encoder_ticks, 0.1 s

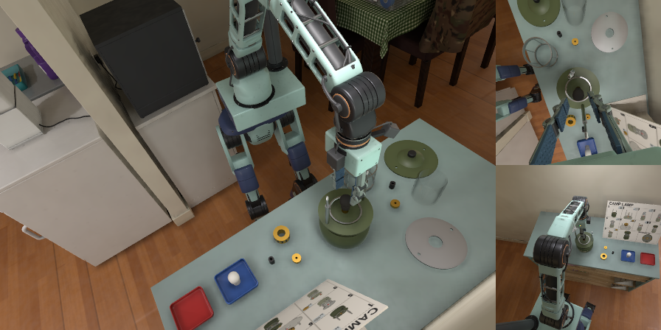R joints -3 26 4 92 -3 62 -92, 541 53 1064, 1 -1 -100, 98 18 1, 46. Torso joints 394. Base. Camera 878 -192 1706, -63 7 -77, 34 92 -20
2010,2341,2092,3099,2018,2749,1000,46,394,0,0,2048

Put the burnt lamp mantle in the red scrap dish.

2010,2346,2093,3105,2017,2737,1001,46,394,0,0,2048
